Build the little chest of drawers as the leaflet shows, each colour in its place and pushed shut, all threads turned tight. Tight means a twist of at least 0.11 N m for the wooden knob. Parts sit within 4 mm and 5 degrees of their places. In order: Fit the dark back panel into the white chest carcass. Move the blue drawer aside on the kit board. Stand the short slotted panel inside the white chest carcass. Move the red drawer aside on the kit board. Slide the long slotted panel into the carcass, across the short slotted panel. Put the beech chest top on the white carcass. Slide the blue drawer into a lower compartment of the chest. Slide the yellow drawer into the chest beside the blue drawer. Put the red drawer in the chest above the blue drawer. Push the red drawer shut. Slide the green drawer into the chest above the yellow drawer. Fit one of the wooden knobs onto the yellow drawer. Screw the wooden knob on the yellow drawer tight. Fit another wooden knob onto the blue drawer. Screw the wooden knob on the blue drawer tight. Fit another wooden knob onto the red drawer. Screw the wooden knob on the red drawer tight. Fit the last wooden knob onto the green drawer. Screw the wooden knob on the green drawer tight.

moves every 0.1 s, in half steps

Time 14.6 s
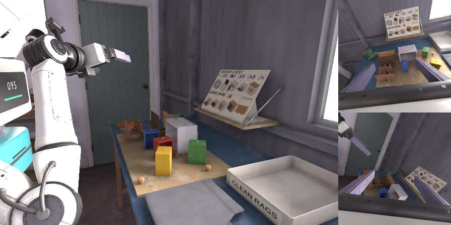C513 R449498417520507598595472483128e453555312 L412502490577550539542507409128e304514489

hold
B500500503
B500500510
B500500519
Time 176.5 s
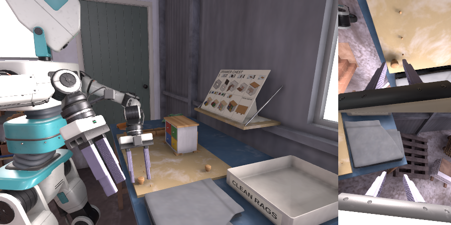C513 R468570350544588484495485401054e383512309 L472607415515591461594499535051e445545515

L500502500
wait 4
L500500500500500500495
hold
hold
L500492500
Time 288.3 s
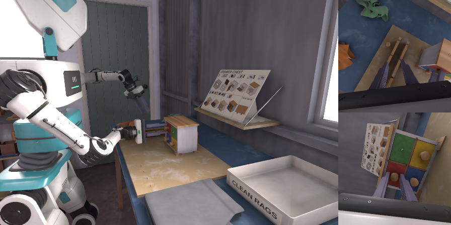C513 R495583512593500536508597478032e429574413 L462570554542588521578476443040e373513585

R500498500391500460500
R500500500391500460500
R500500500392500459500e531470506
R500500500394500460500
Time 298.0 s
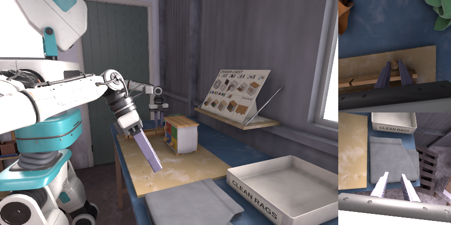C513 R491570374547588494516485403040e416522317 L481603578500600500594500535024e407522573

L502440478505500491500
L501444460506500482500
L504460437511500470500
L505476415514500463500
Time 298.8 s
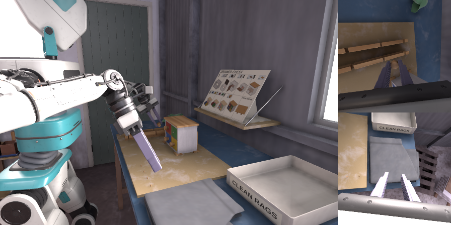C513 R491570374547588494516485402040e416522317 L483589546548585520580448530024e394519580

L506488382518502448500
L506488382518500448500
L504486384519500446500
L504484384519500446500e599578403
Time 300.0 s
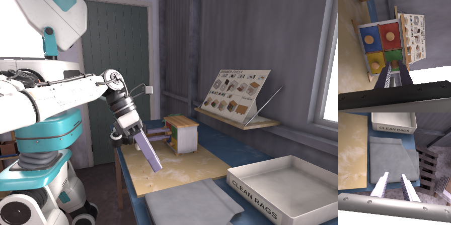C513 R491570374547588494516485403040e416522317 L499583490593500536500400499024e431550533

hold
hold
hold
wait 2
L502498501498500499500
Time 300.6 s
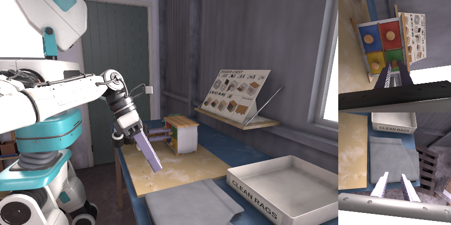C513 R491570374547588494516485402040e416522317 L500584490594500535500400500024e431549533

L505498504
L506498505
L509498505
L510500503
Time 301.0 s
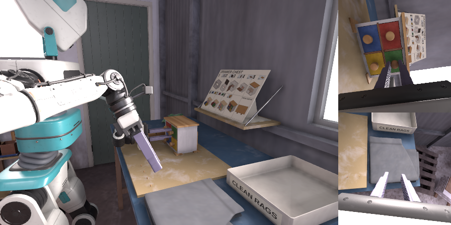C513 R491570374547588494516485402040e416522317 L502583491594500535500400500024e431549534

L509500505
L506500502
hold
hold
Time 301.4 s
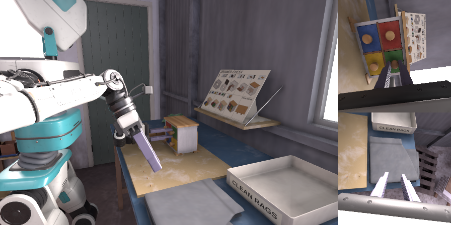C513 R490570374547588494516485402040e416522317 L503583491594500535500400500024e431549534

L500500503546500516500
L499500502592500534500
L499500502609500540500e511484493
L500500500609500540500e500502500
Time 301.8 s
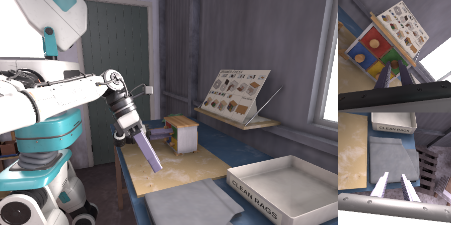C513 R491570374547588494516485402040e416522317 L503583491594500535519417448024e434545532

L499500502609500540500e499504502
L500500500609500540500e500500500
L500500500609500540500e500500500
L500500500609500540500e501498498
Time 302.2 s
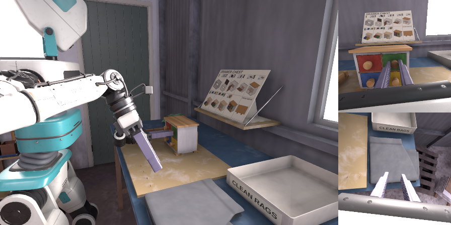C513 R491570374547588494516485402040e416522317 L502583491594500535535501406024e434545532

L500500500609500540500e502496497
L500500500609500540500e501498498
L500500500609500540500e502496501
L500500500609500540500e500500500
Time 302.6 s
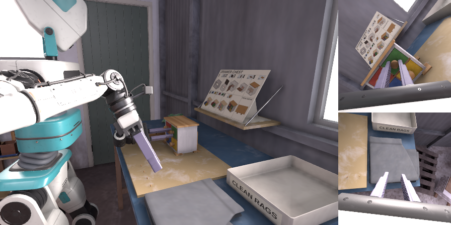C513 R491570374547588494516485403040e416522317 L502583491593500536522578441024e434545532

L500500500610500541500e500500500
L500500500610500541500
L500500500609500540500
L501500498600500538500
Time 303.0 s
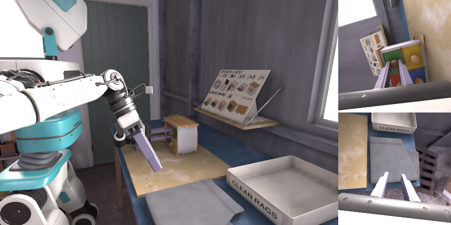C513 R491570374547588494516485402040e416522317 L502583491594500535493598519024e437541529

L500498500564500525500
L500500500527500511510
L500500500506500502508
L500500500498500499500
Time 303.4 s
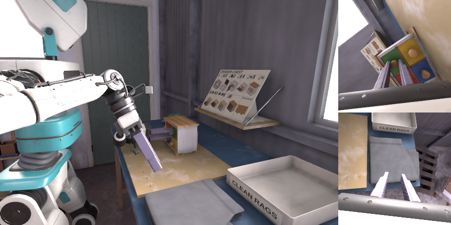C513 R491570374547588494516485403040e416522317 L502583491594500535485591539026e439536526

L499500502496500499500
L499502502488500496500
L500502500455500483500
L501500498421500471500
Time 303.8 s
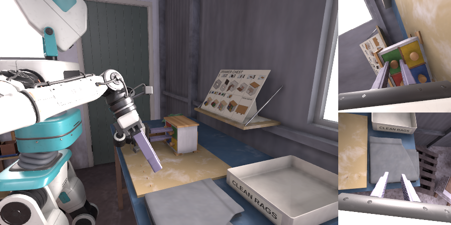C513 R491570374547588494516485402040e416522317 L502583491594500535494599515032e438539528

L500500500405500466500
L500500500402500463500e476540524
L500500500402500463500
L500500500402500463500
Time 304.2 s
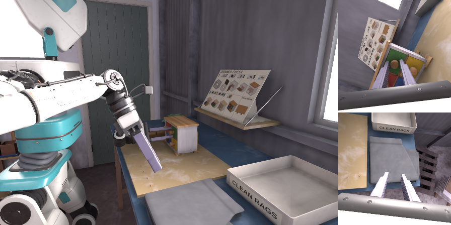C513 R491570374547588494516485402040e416522317 L502583491593501536521580444032e432548533

L498500499402500463500
L500500500403500462500
L500500500403500462500e473534509
L500500500402500463500
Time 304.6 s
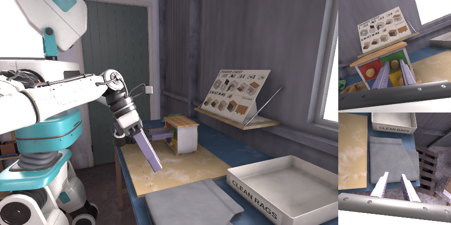C513 R491570374547588494516485402040e416522317 L502583491593500536535512407032e425557536

L500500497402500463500
L498502499402500463500
L500500500402500463500e469530504
L500498500402500463500
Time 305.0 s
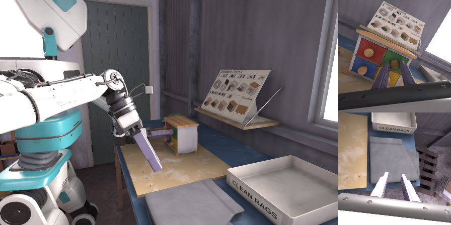C513 R491570374547588494516485402040e416522317 L502583491594501535530445422032e418565537

L500500500403500462500
L500500500403500462500e471528498
L500500500402500463500
L498498499402500463500
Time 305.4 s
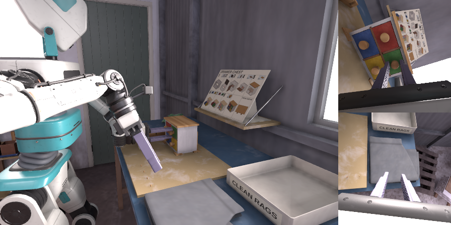C513 R491570374547588494516485402040e416522317 L502583491594500535503400492032e411571536

L500500497402502463500e472524493
L501500498409502467488
L500500500445500480500
L497500500481500492500
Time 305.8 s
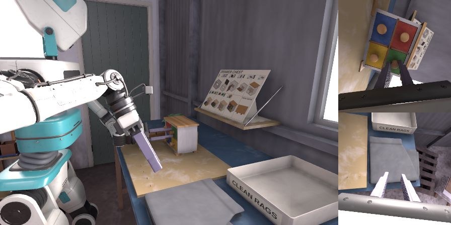C513 R491570374547588494516485402040e416522317 L502583491594500535484411543025e406576534

L500500500
hold
L500500500502500501495
hold
hold
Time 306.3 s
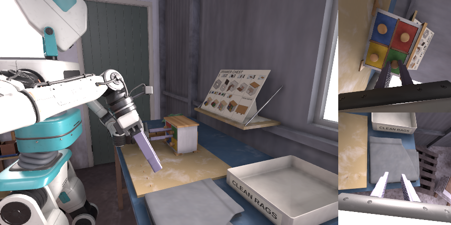C513 R491570374547588494516485402040e416522317 L502583491594500535484412544024e406576535

L502500501542500515500
L502500501583500530500e528478509
L502500501597500535500
L500500500598500537500
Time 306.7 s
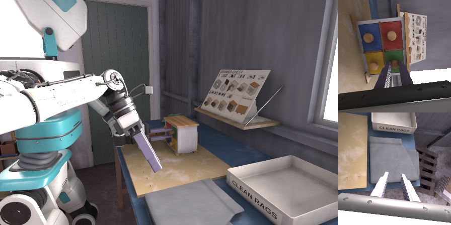C513 R491570374547588494516485402040e416522317 L502583491594500535502400496024e410572536

L500500500600500535500e532470505
L500500500600500535500
L502500501598500537500
L501500498598500537500e533468500
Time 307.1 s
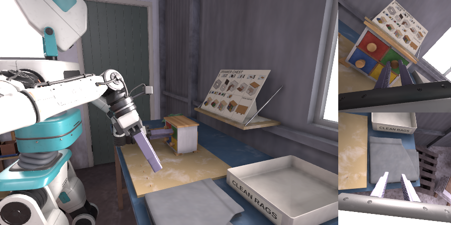C513 R491570374547588494516485403040e416522317 L502583491594500535526434429024e417566537

L501500498600500535500
L502500501598500537500
L500500500598500537500e532462495
L500500500598500537500
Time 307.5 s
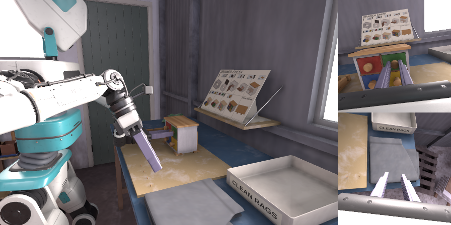C513 R491570374547588494516485403040e416522317 L502583491594500535535509407024e424558537

L502500501598500537500
L502500501598500537500
L500500500598500537500e532456485
L500500500598500537500
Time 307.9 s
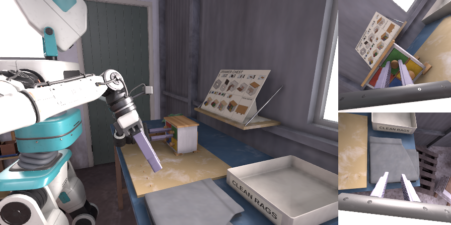C513 R491570374547588494516485403040e416522317 L503583491594500535522578442024e431550534

L500500500598500537500
L500500500598500537500
L502500501598500537500
L502500501592500534500
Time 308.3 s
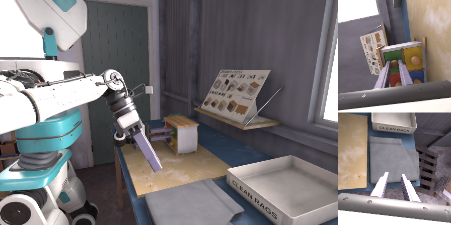C513 R491570374547588494516485403040e416522317 L503583491594500535495599513024e437540529

L502500501560500521500
L500500500524500509510
L500500500503498502508
hold
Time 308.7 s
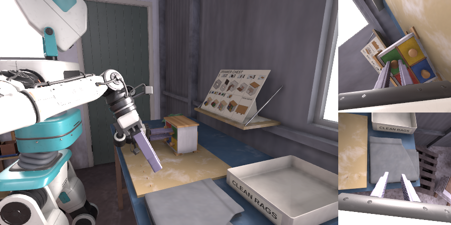C513 R491570374547588494516485403040e416522317 L503583491593500536485591539024e439537526

L500500500496500499500
L500500500488500496500
L500502500455500483500
L500502500419500470500
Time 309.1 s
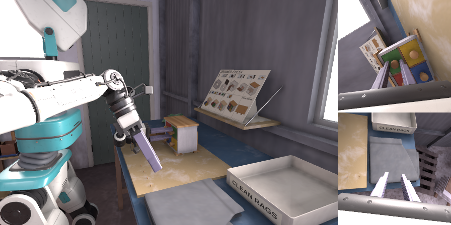C513 R491570374547588494516485402040e416522317 L503583491593500536491597524032e438539528

L500500500405500466500
L498500499402502463500
L498500499403500462500
L500500500402500463500e474538517
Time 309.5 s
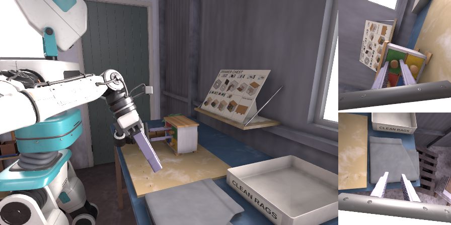C513 R491570374547588494516485402040e416522317 L502583491593501536518586452032e431549534

L501500498402500463500
L500500500403500462500
L500500500403500462500
L500500500402500463500e470534509
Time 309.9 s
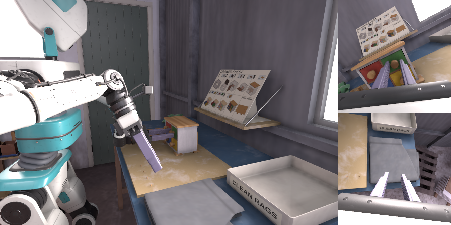C513 R491570374547588494516485402040e416522317 L503583491593500536534532411032e425558536

L500500500402502463500
L498500499402500463500
L500500500402500463500e472532501
L501500498403500462500
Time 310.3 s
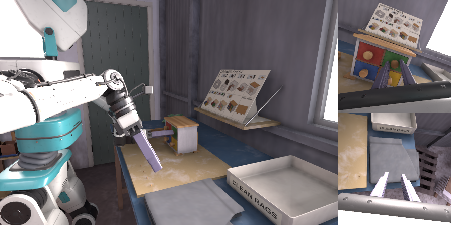C513 R491570374547588494516485402040e416522317 L503583491594501535530445422032e418565537

L500500500402500463500
L498500499402500463500e471528498
L498498499402500463500
L501498498402500463500
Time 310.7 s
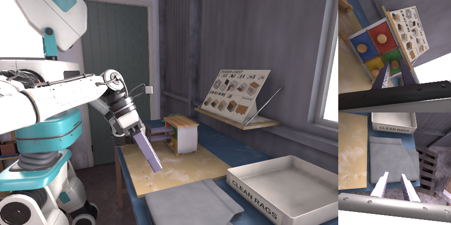C513 R491570374547588494516485402040e416522317 L503583491594500535510404474032e411572536

L500500500402500463500e473524492
L500500500409500467488
L500500500445500480500
L500500500481500492500
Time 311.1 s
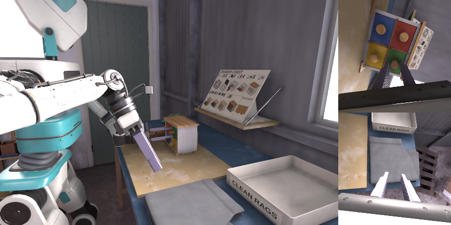C513 R491570374547588494516485402040e416522317 L503583491594500535484411543025e406576534

L500500500
hold
L500500500502500501495
hold
hold
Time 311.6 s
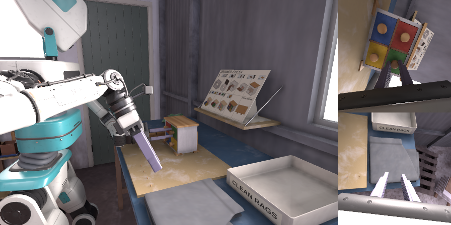C513 R491570374547588494516485402040e416522317 L503583491594500535484412544024e406576534

L500500500542500515500
L500500500585500531500e525476510
L502502501598500537500
L502500501598500537500
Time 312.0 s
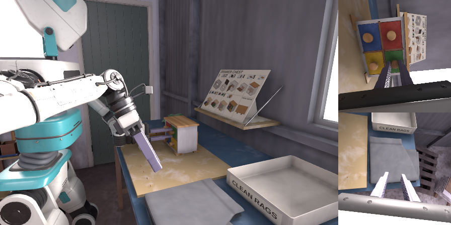C513 R491570374547588494516485403040e416522317 L503583491594500535502400495024e410572536

L500500500598500537500e532472507
L500500500598500537500
L500500500598500537500
L500500500598500537500e532466502
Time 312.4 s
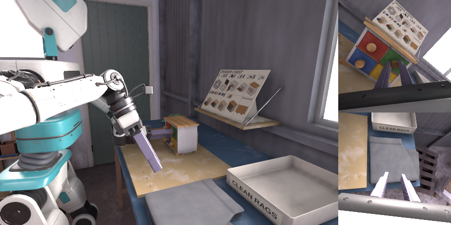C513 R491570374547588494516485403040e416522317 L503583491594500535527434429024e417567537

L500500500598500537500
L502500501598500537500
L502500501598502537500
L500500500598502537500e532460495
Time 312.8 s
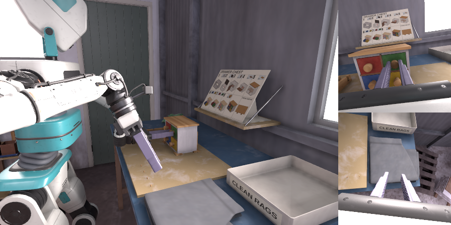C513 R491570374547588494516485402040e416522317 L503583491594501535535509407024e423559537

L500500500598500537500
L501500498598500537500
L500500500598500537500
L502500501598500537500e532456482
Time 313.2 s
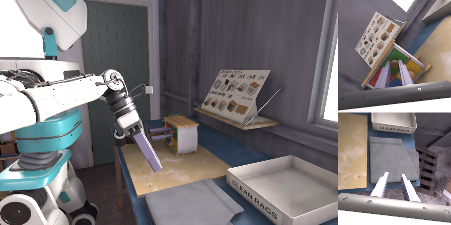C513 R491570374547588494516485403040e416522317 L503583491594500535524572435024e430550534

L500500500598500537500
L500500500598500537500
L500500500598500537500
L502500501591500533500
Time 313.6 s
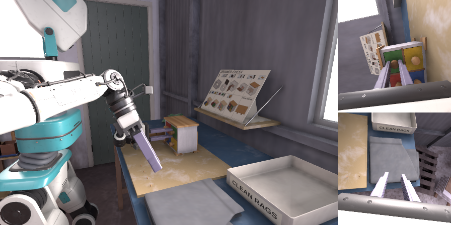C513 R491570374547588494516485403040e416522317 L503583491594500535495599513024e437540529

L502500501560500521500
L500500500524500509510
L500500500503500502508
hold
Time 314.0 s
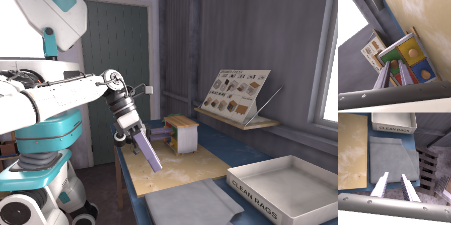C513 R491570374547588494516485403040e416522317 L503583491594500535485591539035e438537527

L500500500496500499500
L500500500488500496500
L498500499455500483500
L498500499419500470500
